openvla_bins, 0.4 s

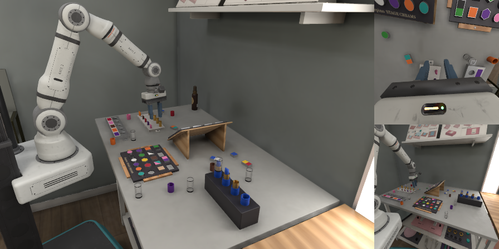R -153 -43 1246, 4 94 34, -80 24 -56, 37. Base. Camera 567, 1 -92 -40

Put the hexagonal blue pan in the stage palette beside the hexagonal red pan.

128 98 197 131 175 151 86 128 128 128
